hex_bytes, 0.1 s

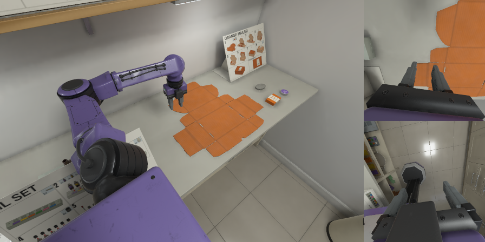R 375 296 -145, 0 100 0, 60 0 -80, 94. L -29 529 546, 0 100 0, 90 0 44, 39. Base. Head 53 50. Camera 1537, 0 77 64, 100 0 0

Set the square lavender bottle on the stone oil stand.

8017FD7FA80080080000080080080080080080095A7FB8007FF800800
